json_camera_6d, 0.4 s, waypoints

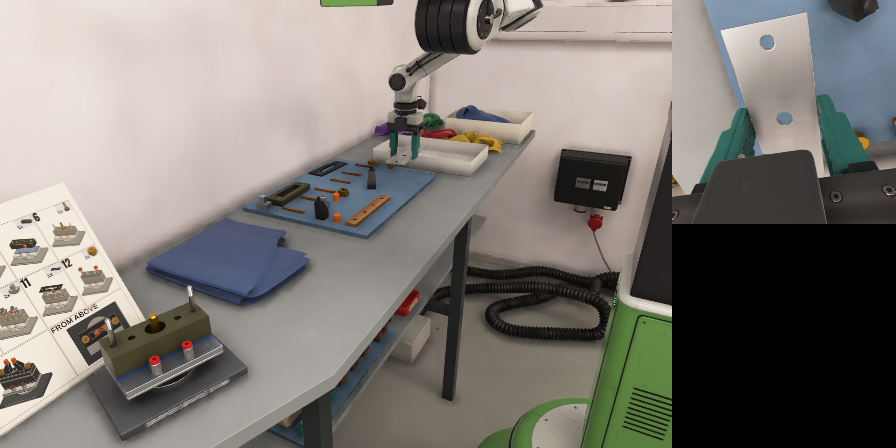R 205 -212 1478, 3 91 42, -88 -18 44, 56. Base. Camera 1397, -3 -91 -42
{"arm": {"position": [0.205, -0.212, 1.478], "rotation": [-0.479, 0.384, -0.789, -0.877, -0.180, 0.445], "gripper": 0.056}, "base": [0.000, 0.000, 0.000]}

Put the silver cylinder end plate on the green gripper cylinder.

{"arm": {"position": [0.116, -0.188, 1.369], "rotation": [-0.521, 0.374, -0.767, -0.853, -0.193, 0.485], "gripper": 0.046}, "base": [0.000, 0.000, 0.000]}
